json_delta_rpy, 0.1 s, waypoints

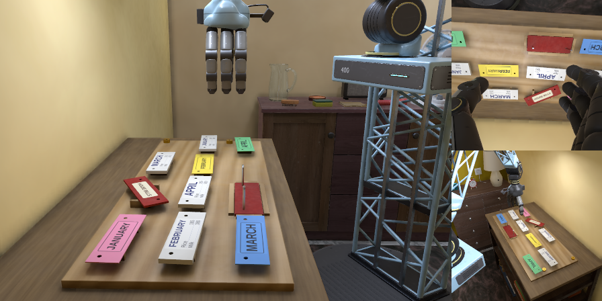R 641 78 274, -1 0 -100, 44 90 0, 125, tips 0 -76 176, 30 71 178, 0 71 178, -30 71 178. Base. Camera 1014 880 367, -40 -87 -28, -91 42 0

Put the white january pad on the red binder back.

{"arm": {"position": {"x": 1.6, "y": 43.8, "z": -56.5}, "rotation": {"roll": 0.0, "pitch": -0.6, "yaw": -34.7}, "grip": 0.60, "thumb": {"thumb_x": 0.0, "thumb_y": 14.7, "thumb_z": -0.4}, "index": {"index_x": 0.0, "index_y": -21.0, "index_z": -0.1}, "middle": {"middle_x": 0.0, "middle_y": -21.0, "middle_z": -0.1}, "ring": {"ring_x": 0.0, "ring_y": -21.0, "ring_z": -0.1}}, "base": {"forward": 0.1, "left": 0.0, "turn_left": 0.1}}
